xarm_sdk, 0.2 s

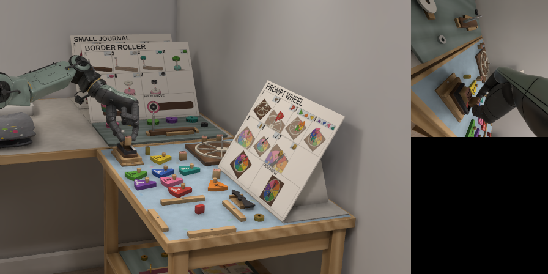R 553 181 75, 8 -66 -75, 99 11 1, 7, tips 19 38 148, 21 73 150, 9 54 76, -13 52 68. Base. Camera 226 -1812 690, 27 92 -29, 96 -27 4
arm.set_servo_cartesian([552.9, 180.6, 75.1, 179.3, 41.4, 95.9])
arm.set_gripper_position(48)
arm.move_thumb(19.1, 37.6, 148.2)
arm.move_index(21.4, 72.7, 150.0)
arm.move_middle(8.5, 53.7, 75.9)
arm.move_ring(-13.4, 52.2, 67.7)
base.move(0.0, 0.0, 0.0)

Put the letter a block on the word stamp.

arm.set_servo_cartesian([552.4, 182.1, 72.3, 179.9, 40.8, 96.1])
arm.set_gripper_position(0)
arm.move_thumb(23.1, 55.6, 143.2)
arm.move_index(24.0, 55.3, 144.2)
arm.move_middle(8.5, 52.8, 76.4)
arm.move_ring(-13.4, 52.3, 67.7)
base.move(-0.2, 0.0, 0.0)
